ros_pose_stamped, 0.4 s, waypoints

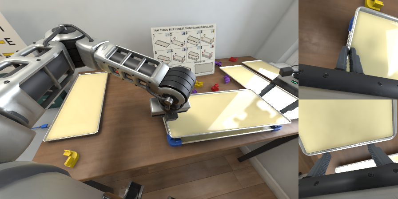R 566 -388 945, -9 17 -98, 91 42 -1, 87. L 370 38 949, 34 9 -94, 42 -91 7, 8. Base. Camera 118 23 1279, 67 21 -71, 29 -96 0
right_pose: {position: {x: 0.5659, y: -0.3877, z: 0.9446}, orientation: {x: -0.537, y: -0.838, z: -0.048, w: 0.083}}
right_gripper: {position: 0.0871}
left_pose: {position: {x: 0.3699, y: 0.0377, z: 0.9494}, orientation: {x: -0.960, y: -0.216, z: -0.180, w: 0.005}}
left_gripper: {position: 0.0077}
base: {forward: 0.0000, left: 0.0000, turn_left: 0.000}

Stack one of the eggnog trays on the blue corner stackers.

right_pose: {position: {x: 0.5685, y: -0.3701, z: 0.9472}, orientation: {x: -0.520, y: -0.845, z: -0.065, w: 0.104}}
right_gripper: {position: 0.0863}
left_pose: {position: {x: 0.3723, y: 0.0180, z: 0.9558}, orientation: {x: -0.956, y: -0.224, z: -0.186, w: -0.024}}
left_gripper: {position: 0.0000}
base: {forward: -0.0001, left: 0.0000, turn_left: 0.000}
